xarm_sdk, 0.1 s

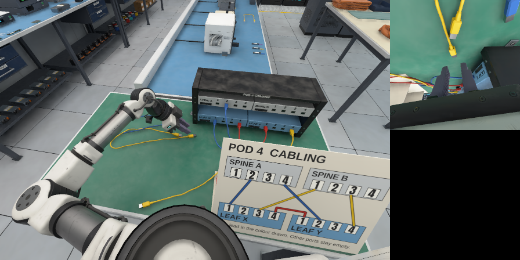R 701 -60 65, -1 -62 -79, 100 -3 1, 24. Base. Head -10 50. Camera 246 -13 596, 63 -11 -77, -18 -98 0
arm.set_servo_cartesian([701.0, -60.0, 65.1, 179.5, 38.1, 87.9])
arm.set_gripper_position(184)
base.move(0.0, 0.0, 0.0)
head.move(-10.1, 50.0)

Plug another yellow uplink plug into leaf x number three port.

arm.set_servo_cartesian([701.4, -61.7, 59.2, 179.5, 38.0, 88.0])
